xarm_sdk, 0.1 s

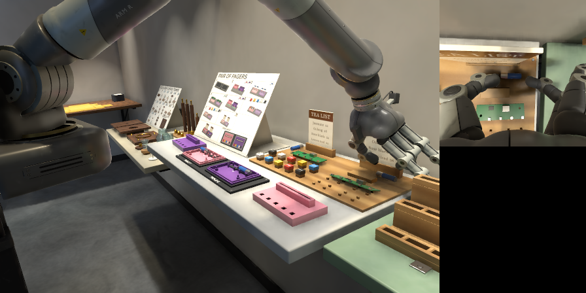R 718 -400 40, 39 -16 -91, -23 -97 7, 48, tips 0 -37 158, 30 122 159, 0 35 160, -30 122 159. Base. Camera -45 -681 327, 61 74 -29, 76 -65 -7
arm.set_servo_cartesian([718.4, -399.7, 40.0, 175.8, -24.7, -11.6])
arm.set_gripper_position(267)
arm.move_thumb(0.0, -36.6, 158.2)
arm.move_index(30.3, 122.2, 159.3)
arm.move_middle(0.0, 34.6, 160.2)
arm.move_ring(-30.3, 122.3, 159.1)
base.move(0.0, 0.0, 0.0)

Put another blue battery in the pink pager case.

arm.set_servo_cartesian([718.6, -399.7, 35.2, 175.8, -24.7, -11.6])
arm.set_gripper_position(268)
arm.move_thumb(0.0, -37.1, 158.8)
arm.move_index(30.3, 125.1, 156.4)
arm.move_middle(0.0, 34.9, 160.1)
arm.move_ring(-30.3, 125.0, 156.6)
base.move(0.1, 0.0, 0.0)
